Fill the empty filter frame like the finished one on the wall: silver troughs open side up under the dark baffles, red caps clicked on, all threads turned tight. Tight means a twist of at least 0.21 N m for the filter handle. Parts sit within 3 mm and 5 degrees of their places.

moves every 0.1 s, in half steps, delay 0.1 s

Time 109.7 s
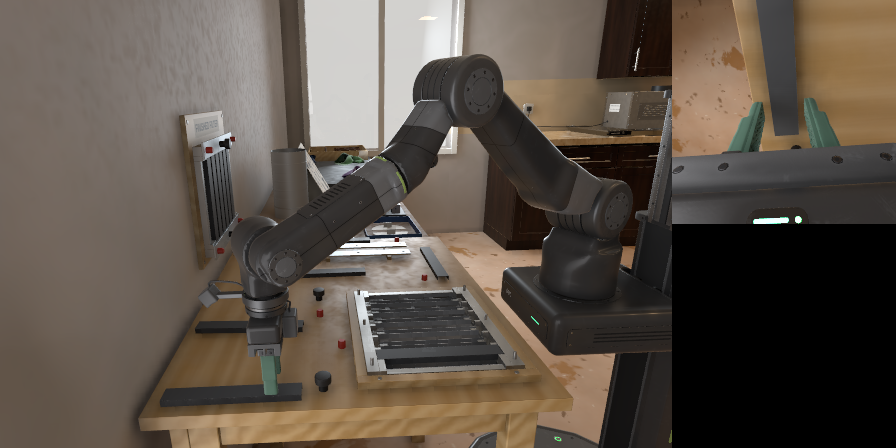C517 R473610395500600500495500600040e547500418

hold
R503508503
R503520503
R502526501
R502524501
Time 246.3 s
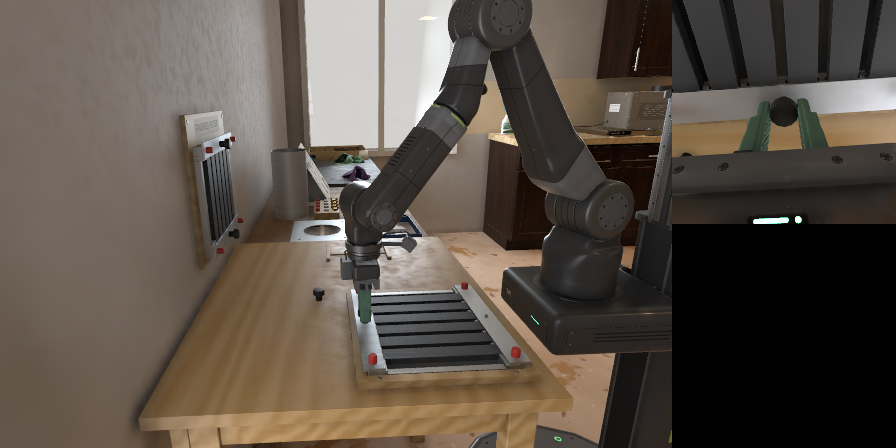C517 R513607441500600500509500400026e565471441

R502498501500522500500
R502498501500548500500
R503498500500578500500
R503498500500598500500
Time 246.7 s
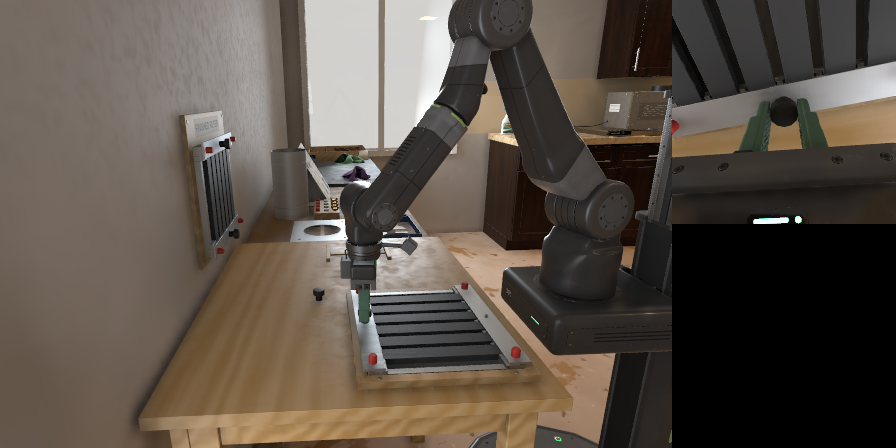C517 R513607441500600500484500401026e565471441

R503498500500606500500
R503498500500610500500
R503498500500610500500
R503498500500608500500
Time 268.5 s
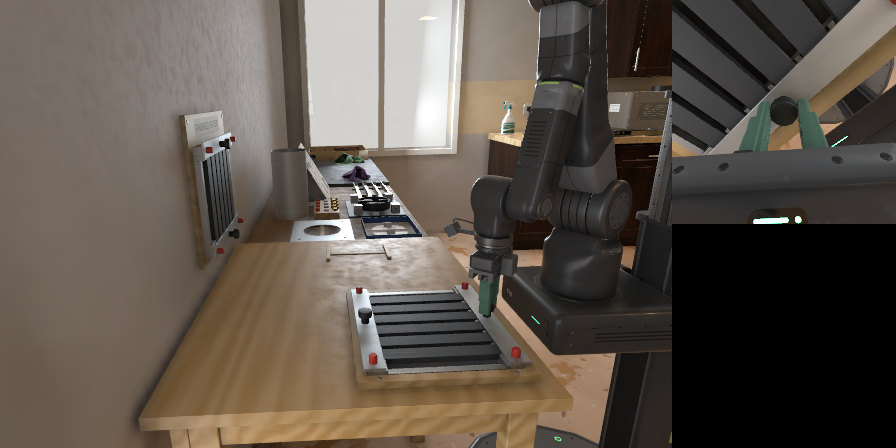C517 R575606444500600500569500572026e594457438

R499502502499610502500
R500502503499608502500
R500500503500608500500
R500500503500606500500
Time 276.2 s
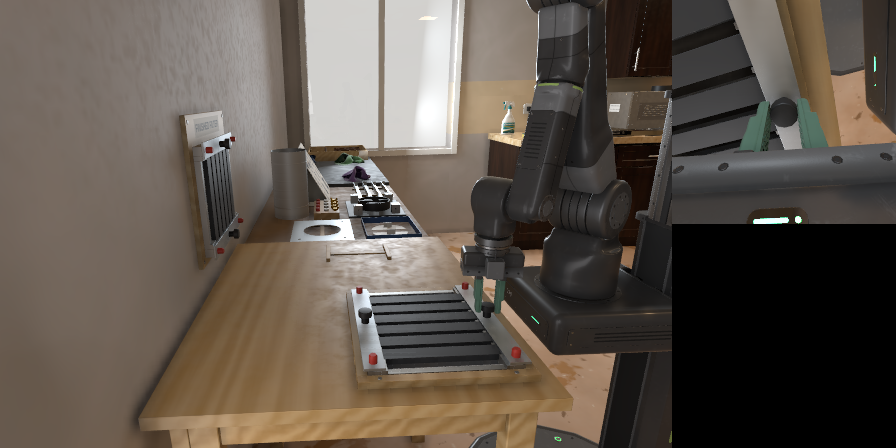C517 R575606444500600500597500475026e593457437

R500498500500562500500
R500498500500532500500
hold
hold
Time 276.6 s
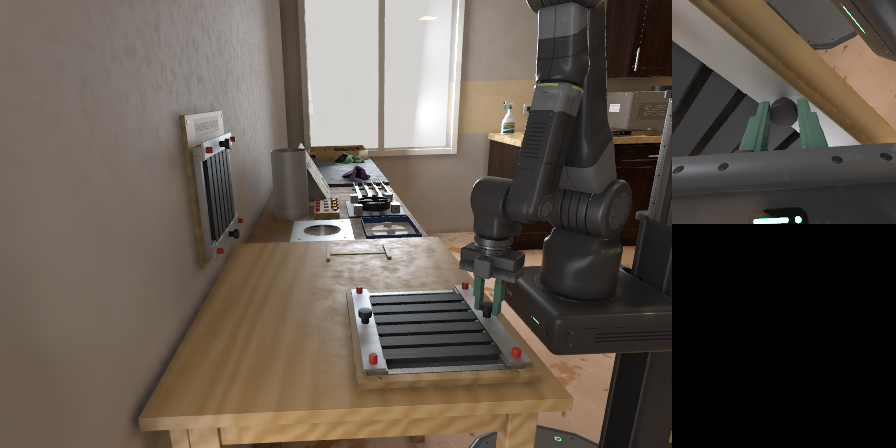C517 R575606444500600500574500433026e593457437

R500498500499500502510
R500498500499500502509
hold
hold
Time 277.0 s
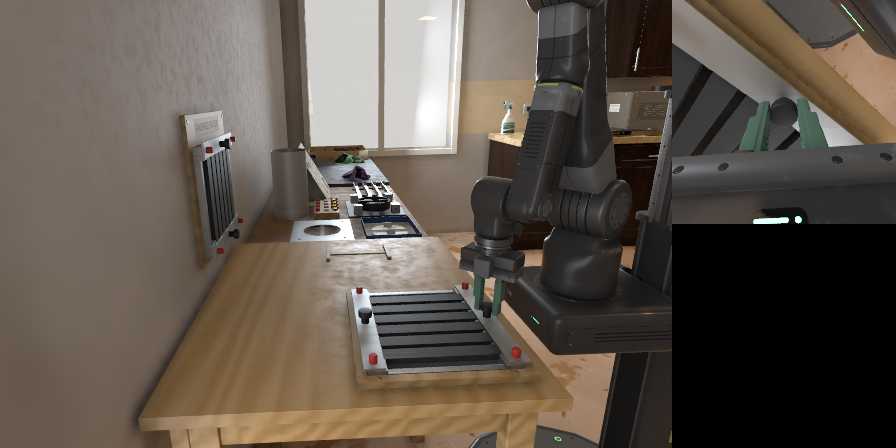C517 R575606444500600500574500432026e593457437

hold
hold
R502500501500496500500
R502500501500478500500
R502500501500456500500
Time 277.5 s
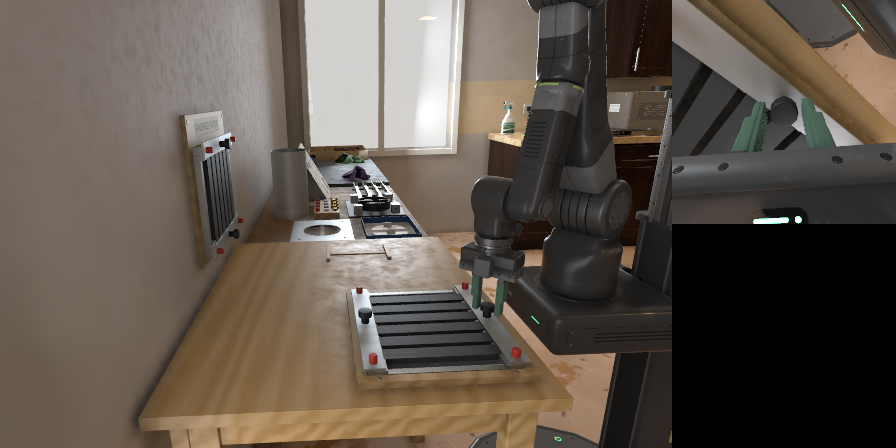C517 R575606444500600500575500434035e593457437

R502500501500430500500
R500500500501410498500
R500500500500400500500
R499500502500398500500
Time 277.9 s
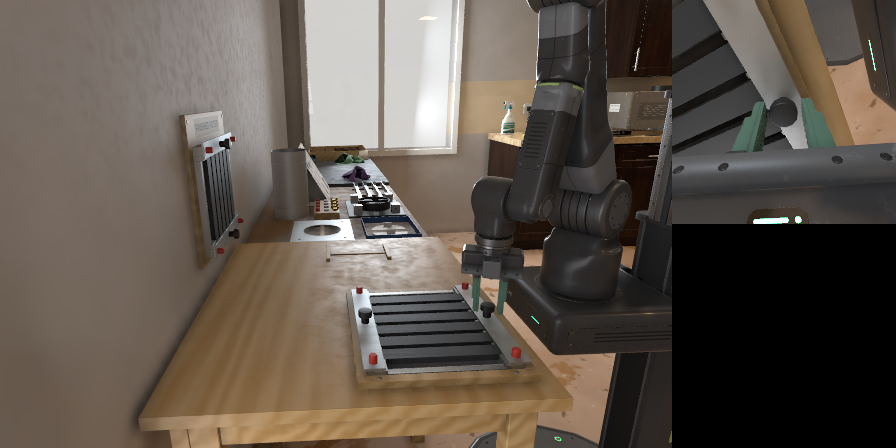C517 R575606444500600500597500478035e593457437

R500498503500398500500
R502498501500398500500
R502500501500398500500
R500500500500398500500
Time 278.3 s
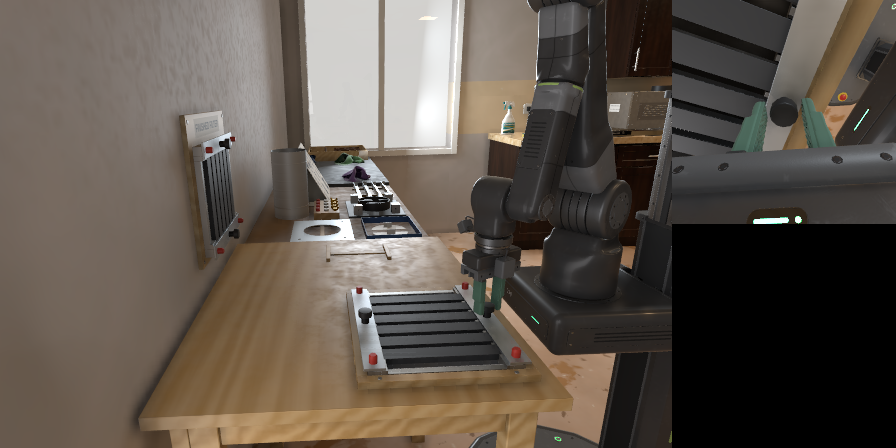C517 R575606444500600500585500553035e593457437

R500500500500400500500
R500500500500400500500
R502500501500398500500
R502498501500398500500
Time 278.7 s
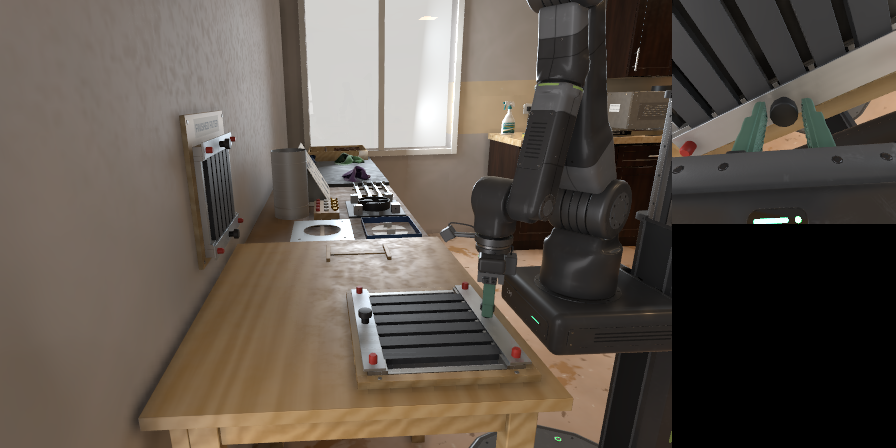C517 R575606444500600500523500597035e593457437

R502498501500398500500
R500500500500398500500
R500500500501398498500
R499500502503398500500
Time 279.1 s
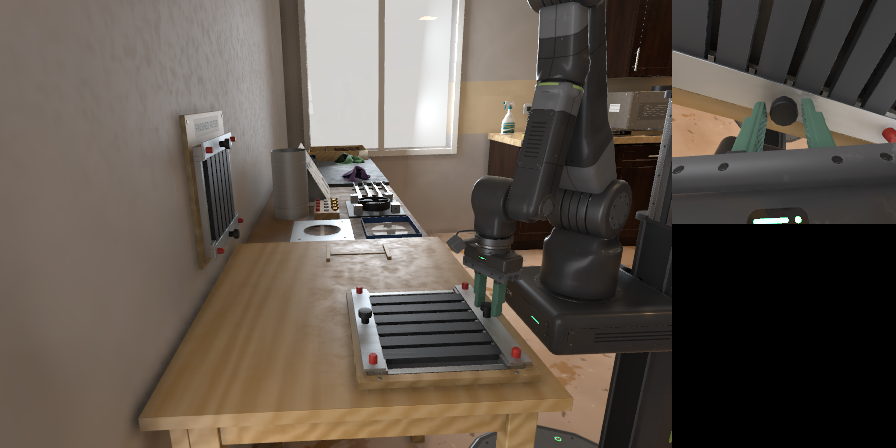C517 R575606444500600500448500585035e593457437

R499500502500398500500
R502500501500398500500
R502498501500400500500
R502498501500400500500
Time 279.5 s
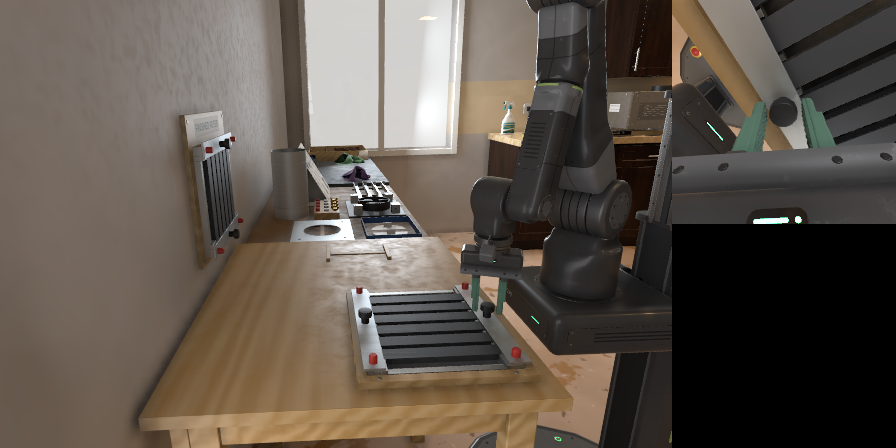C517 R575606444500600500403500524035e593457437

R500500500500398500500
R500500500500398500500
R500500500500398500500
R502500501500398500500
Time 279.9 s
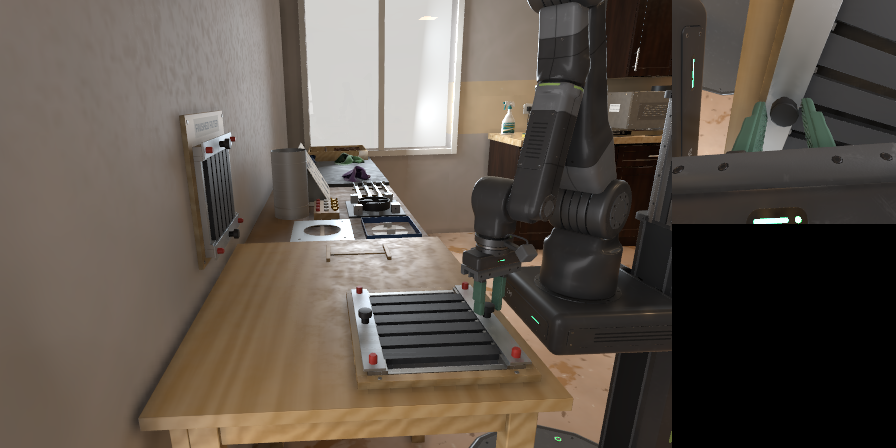C517 R575606444500600500414500449035e593457437

R502500501500398500500
R499498502500398500500
R499498502500398500500
R502500501500402500465
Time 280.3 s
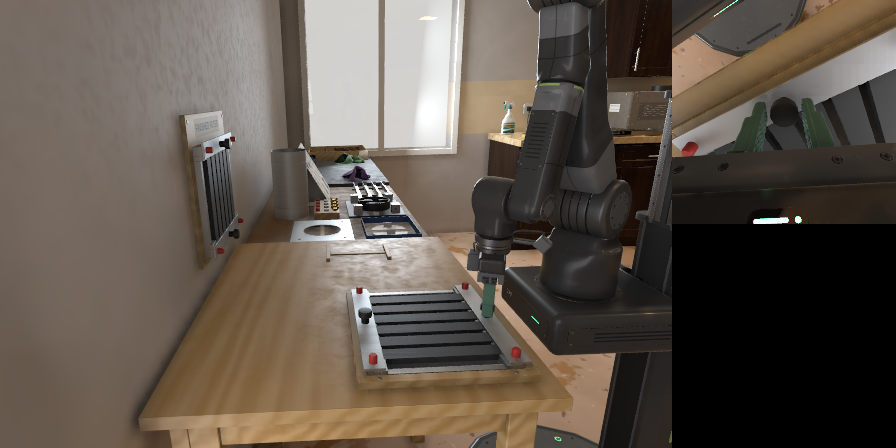C517 R575606444500600500475500403035e593457437

R502500501500420500500
R500500500500444500500
R500500500500470500500
R500500500500494500500
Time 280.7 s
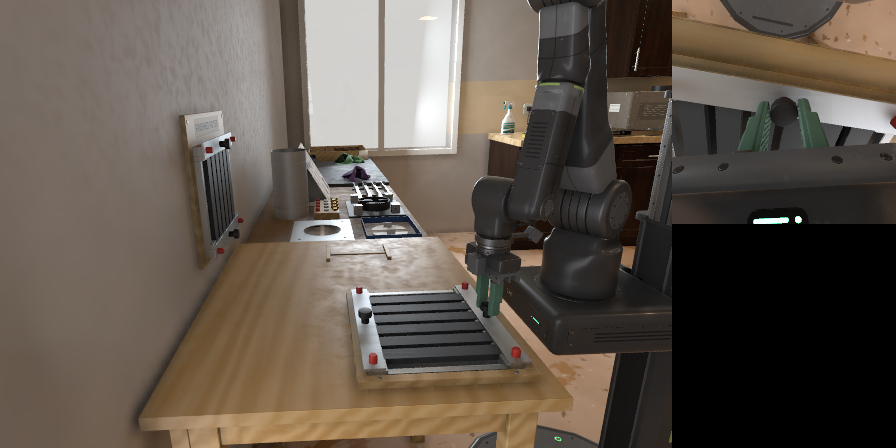C517 R575606444500600500535500406026e593457437

R500500500500522500500
R500500500500548500500
R500500500500576500500
R500500500500598500500
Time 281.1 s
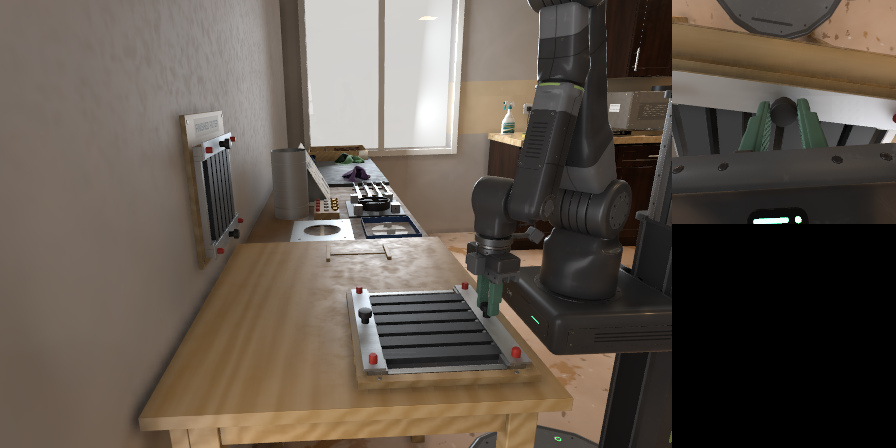C517 R575606444500600500522500402026e593457437

R500500500500608500500
R500500500500610500500
R500500500500610500500
R500500500500608500500
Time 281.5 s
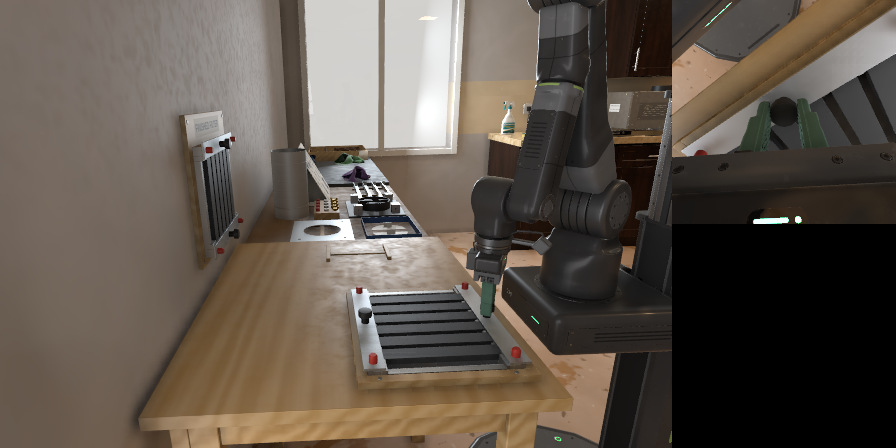C517 R575606444500600500446500416026e593457437

R500500500500608500500
R502500501499610502500
R502500501499610502500
R502500501500608500500
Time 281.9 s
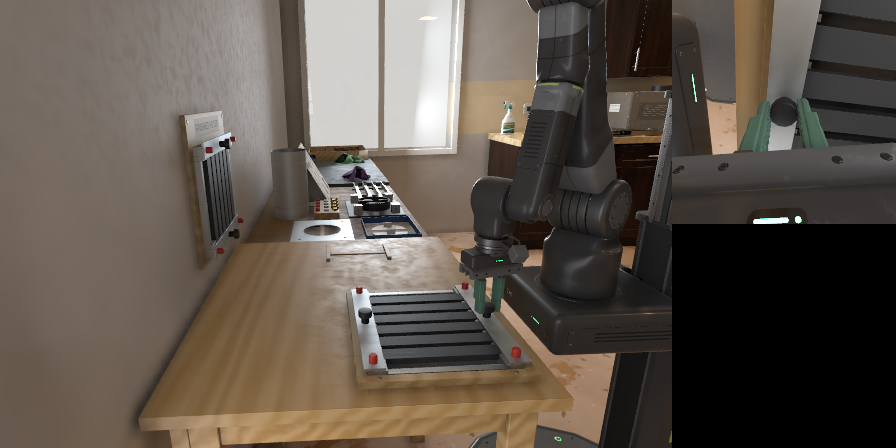C517 R575606444500600500401500484026e593457437

R502500501500608500500
R502500501502610501500
R502500501502610501500
R502498501500610500500
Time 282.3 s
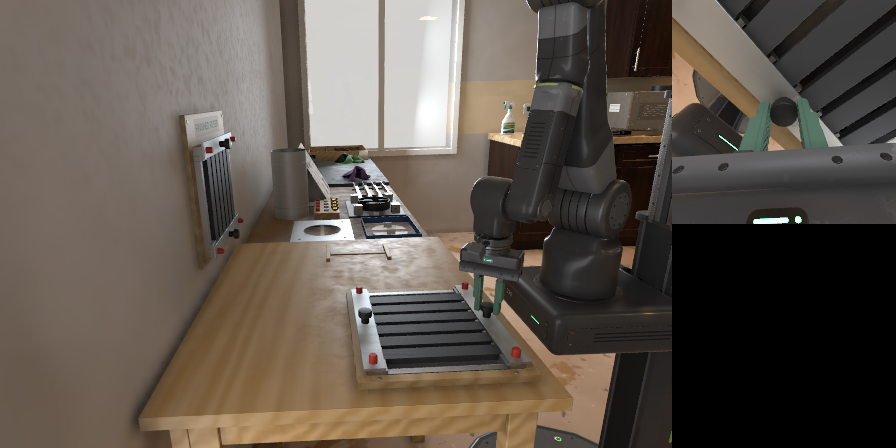C517 R575606444500600500422500562026e593457437

R502498501500608500500
R502498501500608500500
R502498501502610501500
R502498501502610501500
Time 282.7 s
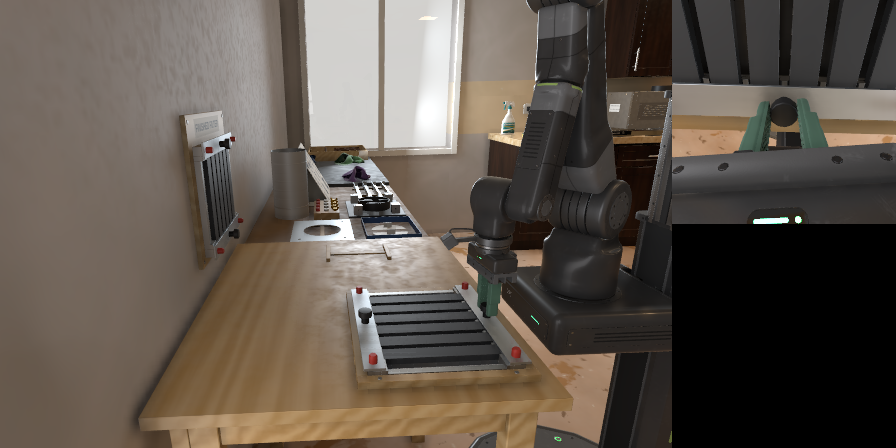C517 R575606444500600500494500600026e593457437

R502498501500610500500
R502498501500608500500
R502498501500608500500
R500498500500610500500
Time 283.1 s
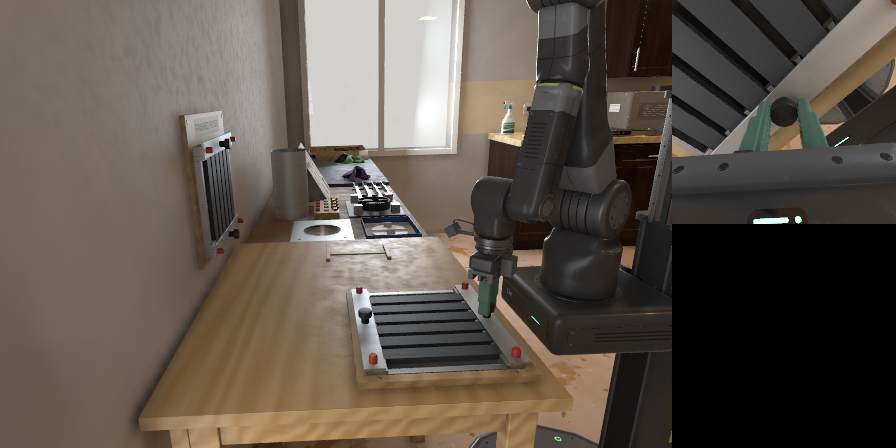C517 R575606444500600500570500572026e593457437

R500498500500610500500
R500498500500610500500
R500498500500610500500
R500498500500604500500
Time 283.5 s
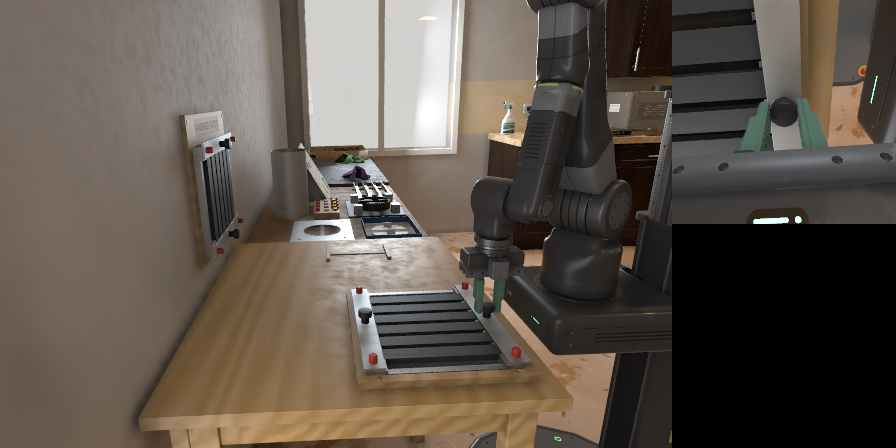C517 R575606445500600500600500496026e593457437

R500498500500586500500
R500498500500562500500
R500498500500532500500
R500498500500510500500
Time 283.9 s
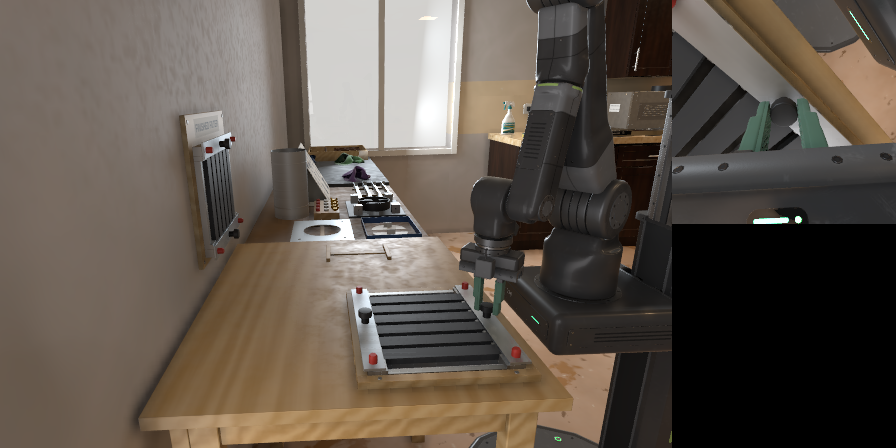C517 R575606444500600500577500436026e593457437

hold
hold
R500498500499500502510
R500498500499500502509
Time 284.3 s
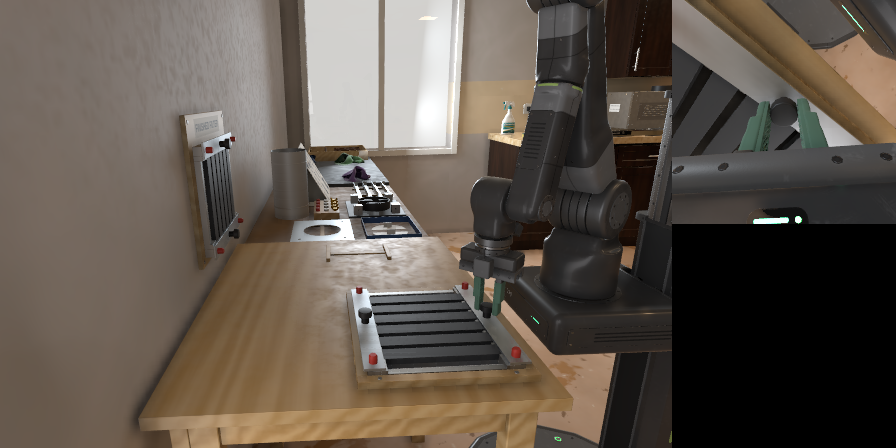C517 R575606444500600500574500433026e593457437

hold
hold
R502500501500488500500
R502500501500468500500
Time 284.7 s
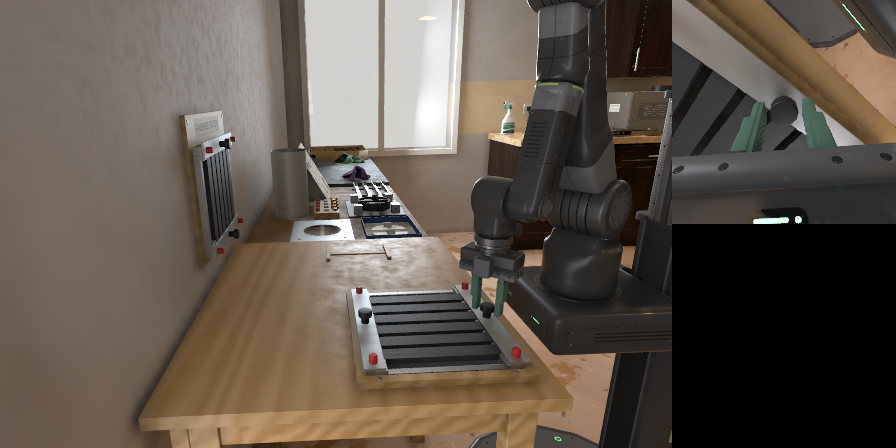C517 R575606444500600500575500434035e593457437

R502500501500442500500
R502500501500418500500
R502500501501404498500
R500500500501398498500
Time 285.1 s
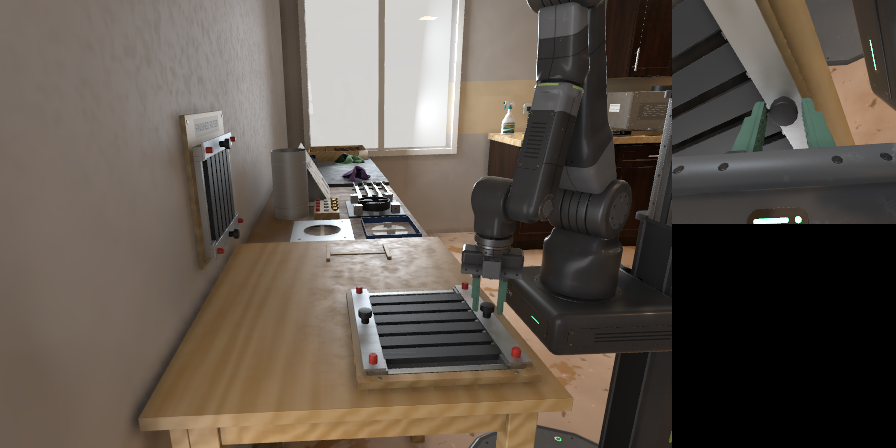C517 R575606444500600500598500478035e593457437

R500500500500398500500
R502500501500398500500
R502498501500398500500
R500498500500398500500
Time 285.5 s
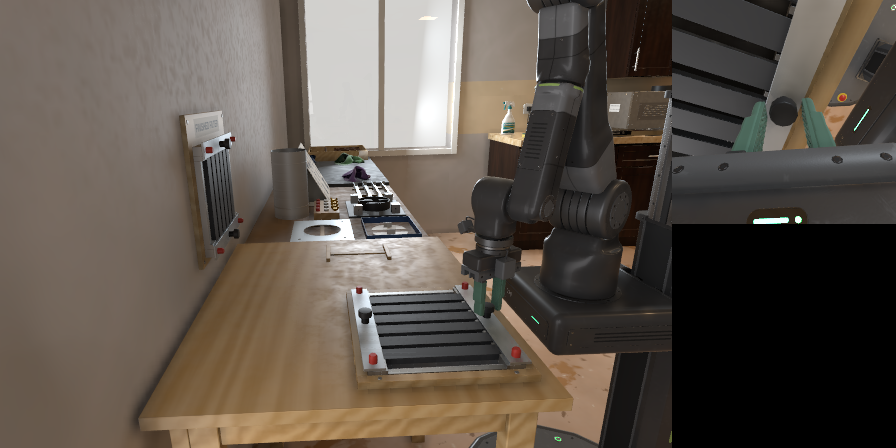C517 R575606444500600501585500553035e593457437

R499500502500398500500
R500500503500398500500
R502500501500400500500
R500500500500400500500
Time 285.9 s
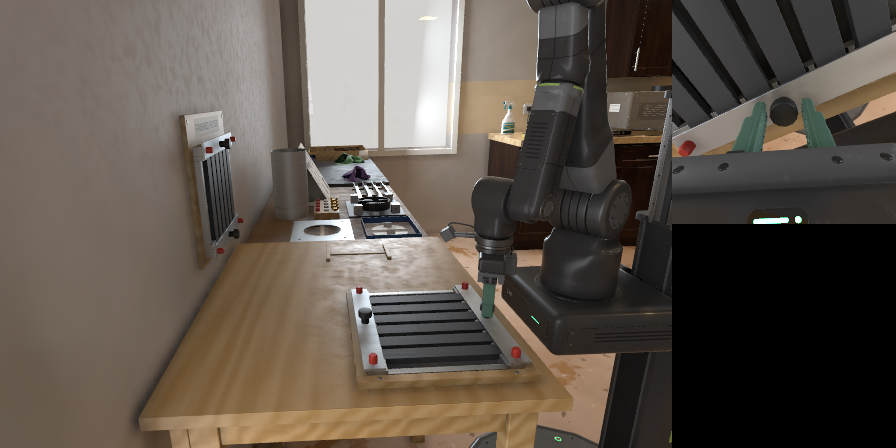C517 R575606445499600500523500597035e593457437

R500500500501398498500
R500498500501398498500
R500498500500398500500
R502500501500398500500
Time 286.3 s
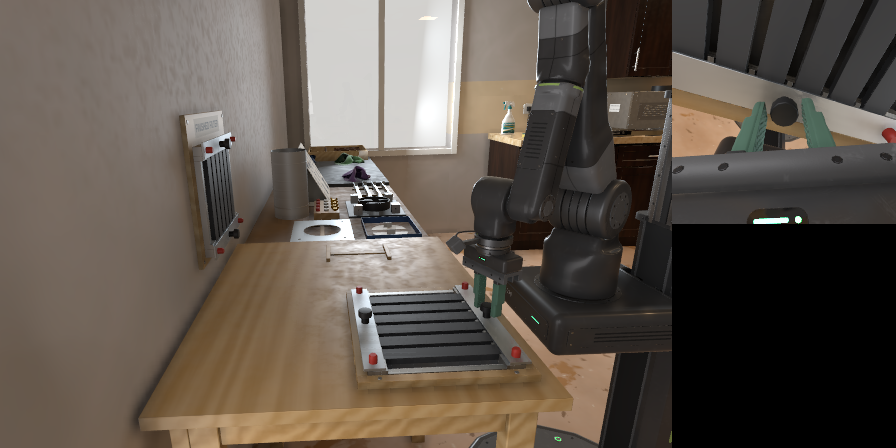C517 R575606444500600500448500585035e593457437

R502500501500398500500
R500500500500398500500
R499500502500398500500
R502500501500398500500
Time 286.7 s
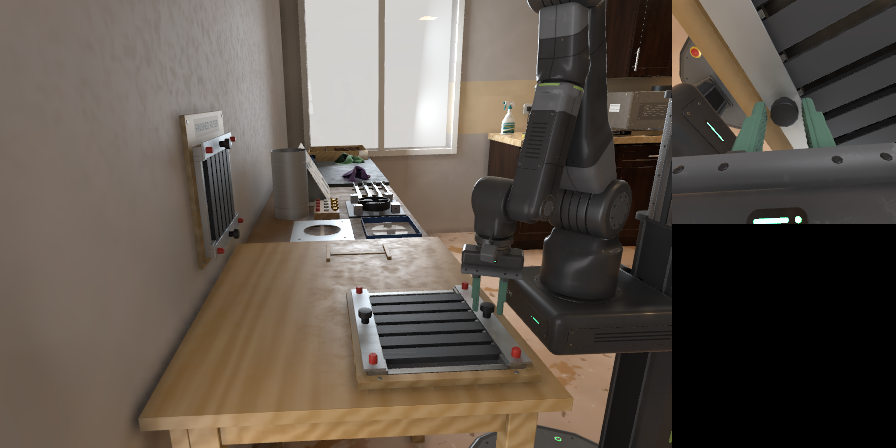C517 R575606444500600500403500523035e593457437

R502500501500400500500
R502498501500398500500
R500498500500398500500
R500500500500398500500
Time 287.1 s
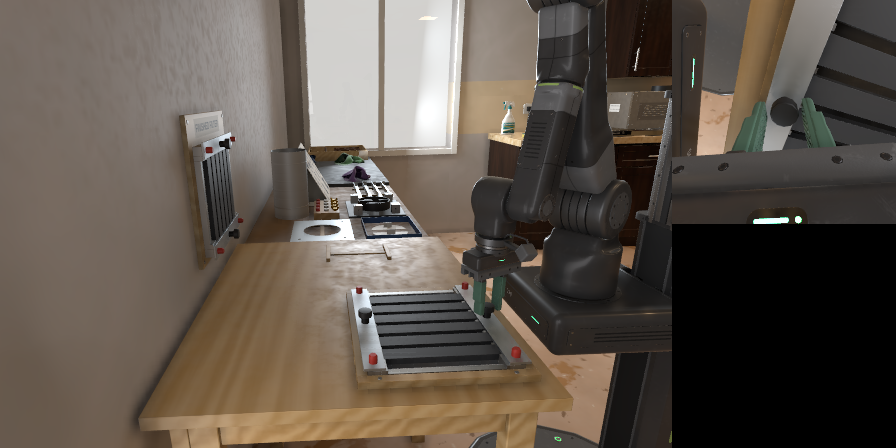C517 R575606444500600500415500448035e593457437

R500500500500398500500
R500500503500400500500
R500500503500400500500
R502500501500398500500
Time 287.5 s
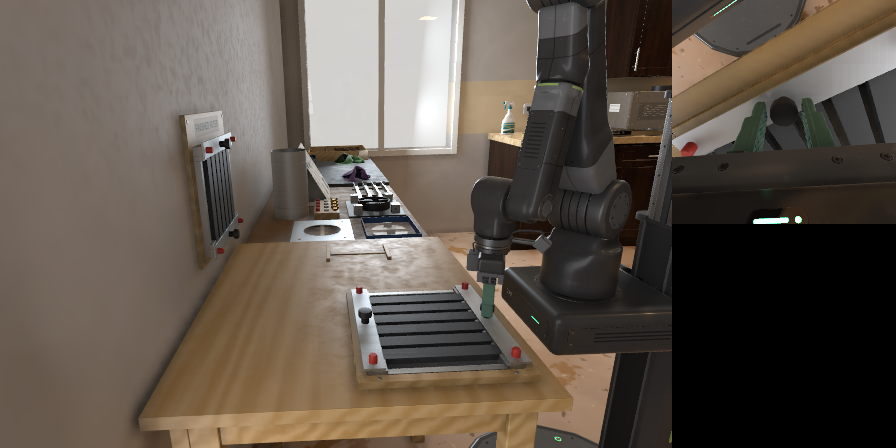C517 R575606445500600500475500403035e593457437

R500498500500410500465
R500498500500430500500
R500500500500456500500
R502500501500482500500
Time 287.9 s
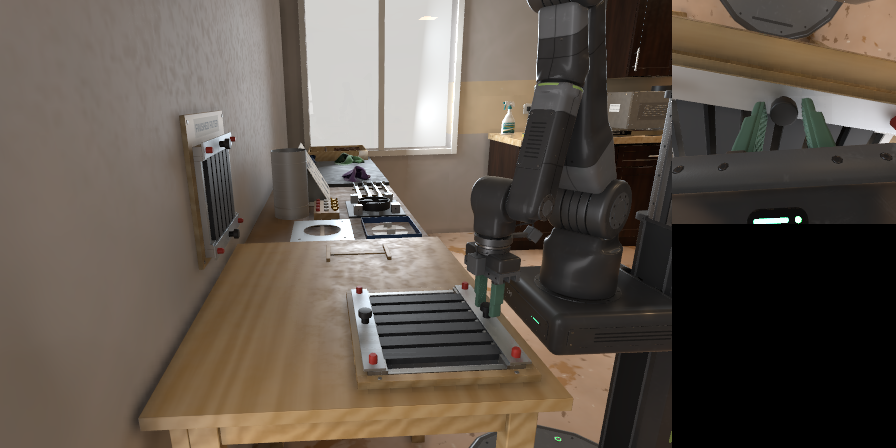C517 R575606444500600500535500406035e593457437

R502500501500508500500
R502500501500534500500
R502500501500564500500
R502500501500590500500
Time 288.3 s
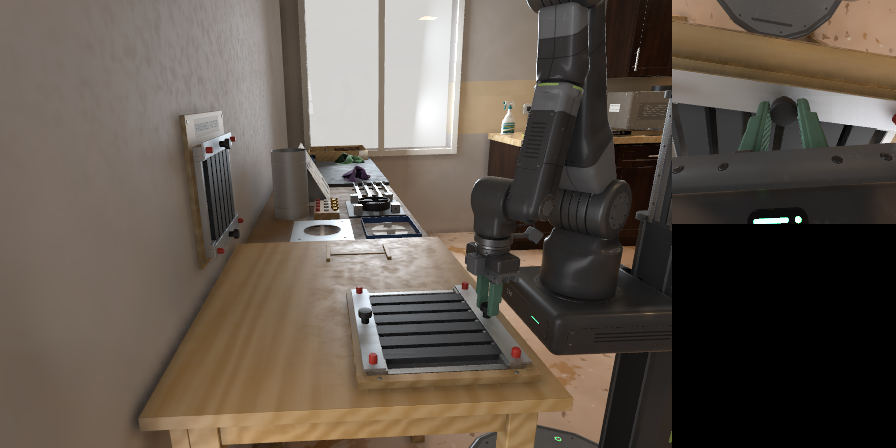C517 R575606444500600500522500402026e593457437

R502500501500604500500
R502500501500608500500
R502500501500608500500
R502500501500610500500
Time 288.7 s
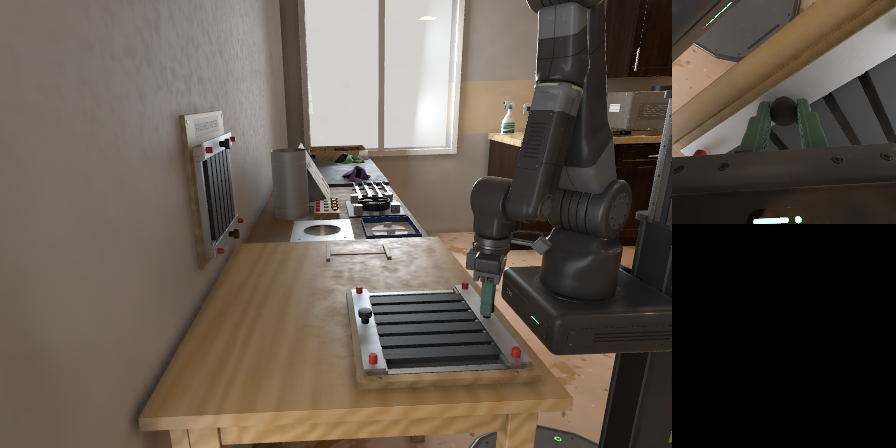C517 R575606444500600500446500416026e593457437

R502500501500610500500
R500500500500608500500
R500500500502608501500
R500500500502610501500
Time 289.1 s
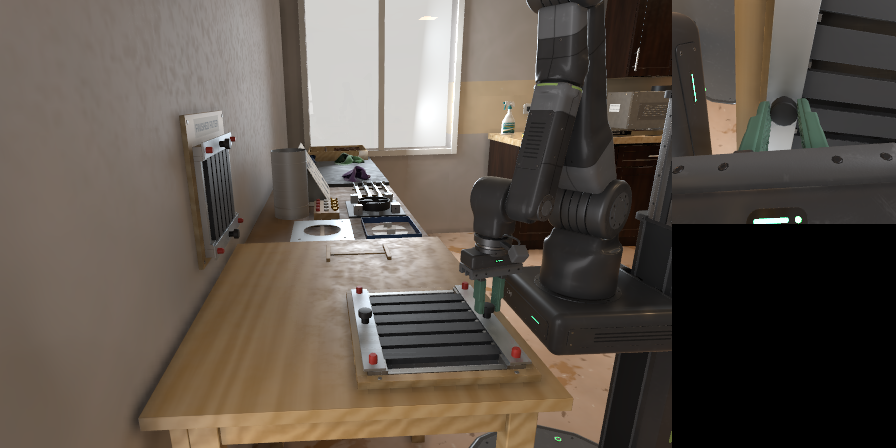C517 R575606444500600500401500483026e593457437

R500500500499610502500
R500500500499608502500
R500500500499608502500
R500500500500610500500
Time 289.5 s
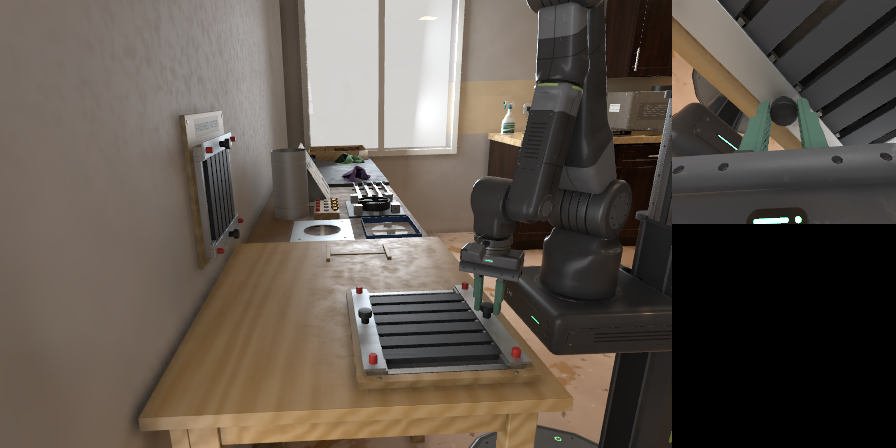C517 R575606444500600500421500562026e593457437

R500500500500610500500
R500500500500608500500
R500498500502608501500
R500498500502610501500
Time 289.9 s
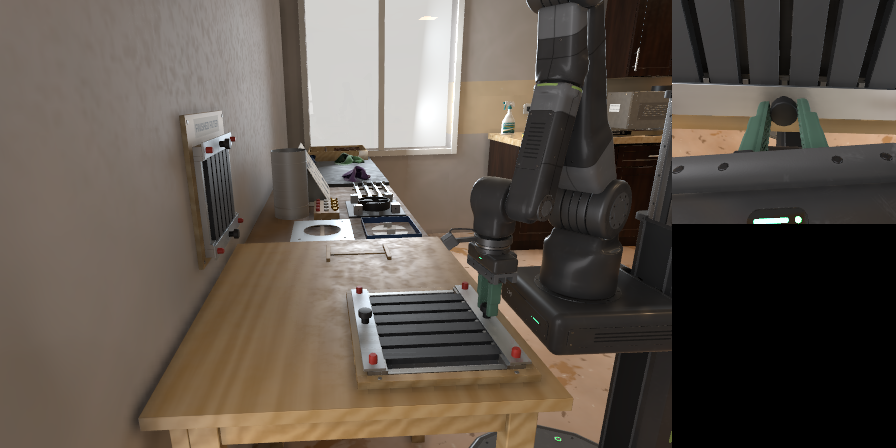C517 R575606444500600500493500600026e593457437

R500498500500610500500
R500498500500608500500
R500498500500608500500
R502498501500610500500
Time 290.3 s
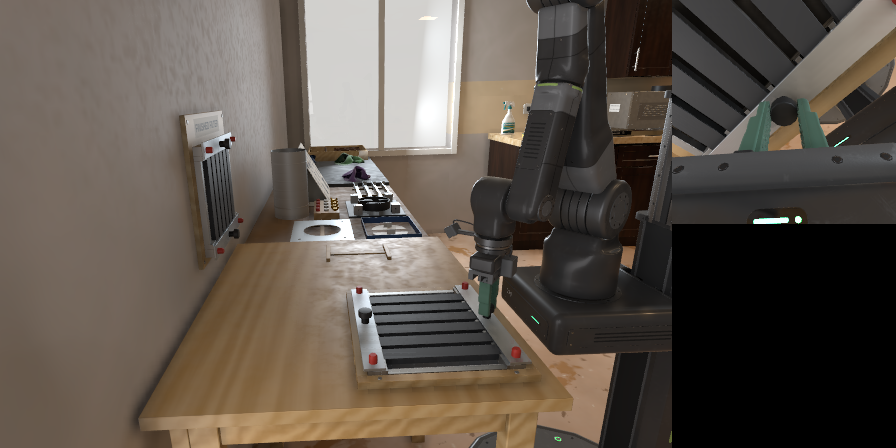C517 R575606444500600500569500572026e593457437

R502498501502610501500
R502498501502610501500
R502498501500608500500
R502498501499608502500
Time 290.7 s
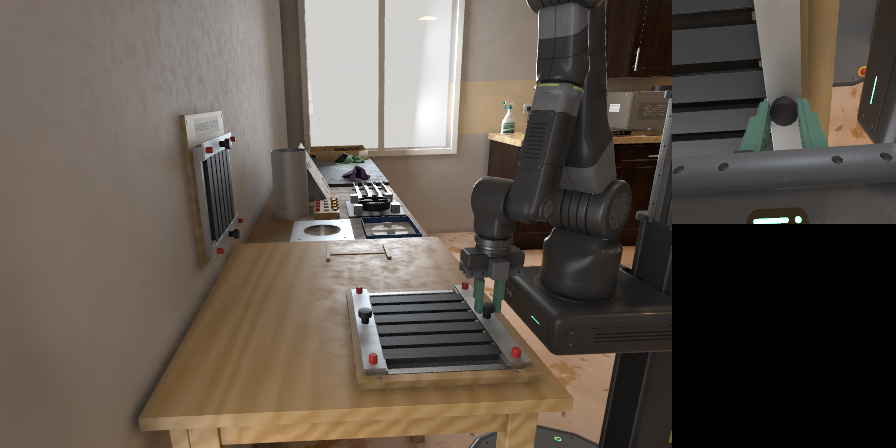C517 R575607444500600501600500496026e593457437

R502498501499598502500
R502498501500576500500
R502498501500546500500
R502498501500520500500
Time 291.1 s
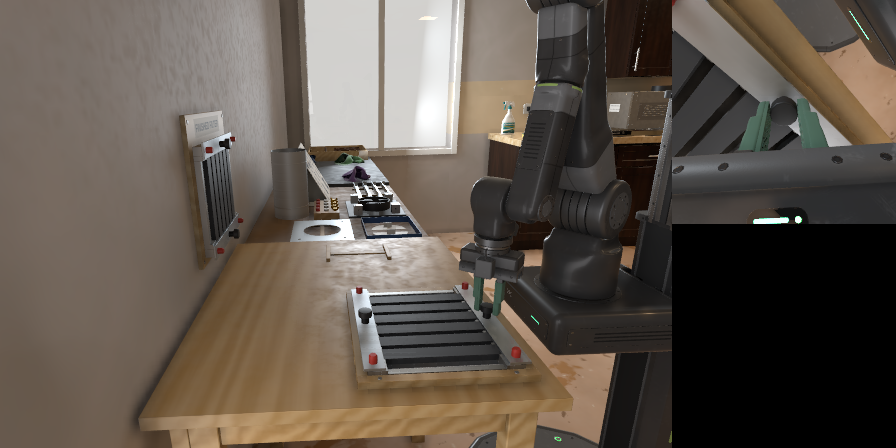C517 R575607444500600500577500437026e593457437

hold
hold
R502498501500500500510
R502498501500500500509
hold
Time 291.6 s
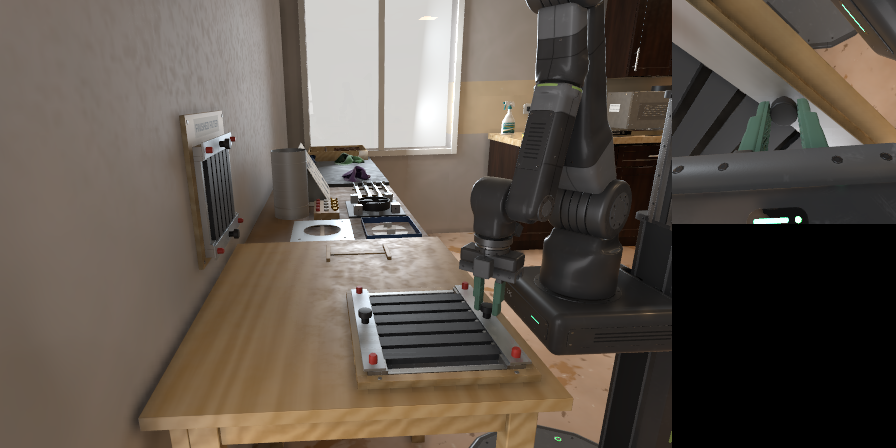C517 R575607444500600500574500433026e593457437

hold
R500500500500496500500
R500500500500478500500
R500500500500454500500
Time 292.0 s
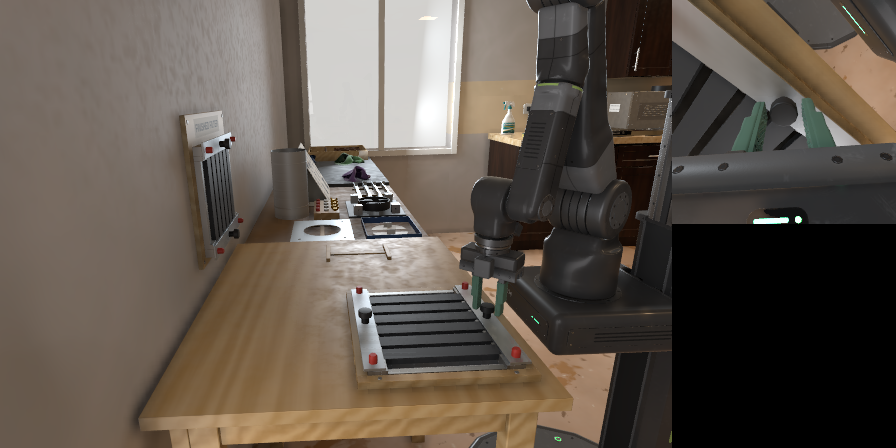C517 R575606444500600500576500436035e593457437

R500500500500426500500
R500500500500404500500
R502500501500396500500
R502500501500396500500
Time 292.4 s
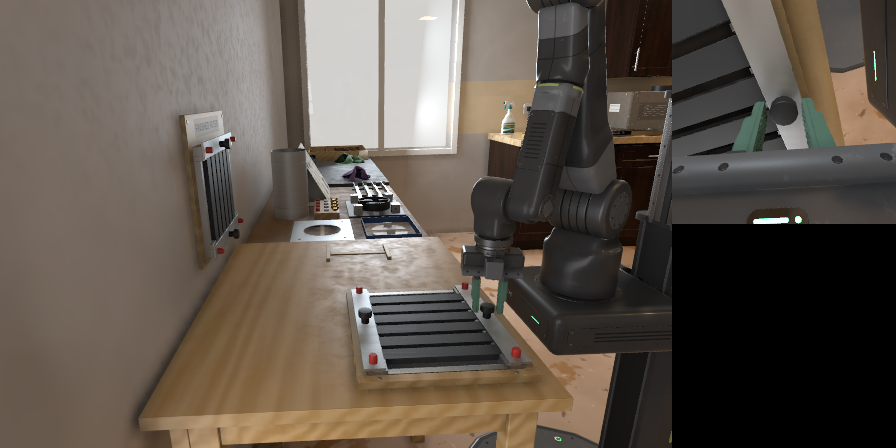C517 R575606444500600500600500491035e593457437

R499500502500396500500
R499498502500394500500
R502498501500394500500
R502500501500396500500
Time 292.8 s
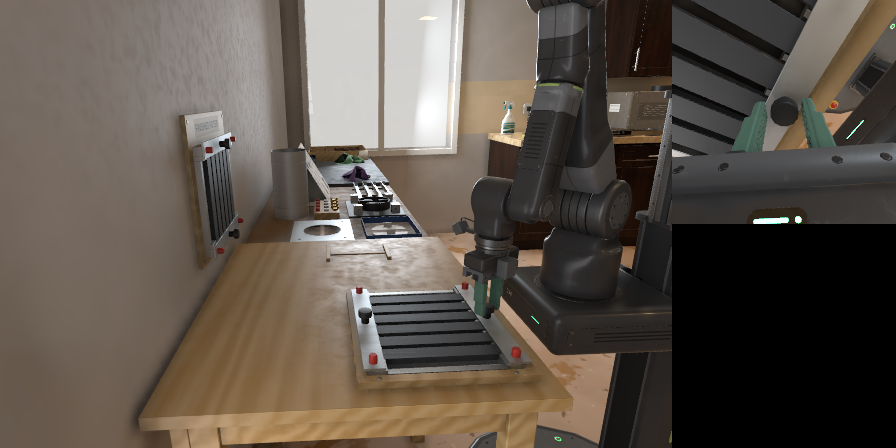C517 R575606444500600500576500565035e593457437

R500500500500396500500
R500500500500394500500
R500500500501394498500
R502500501501394498500
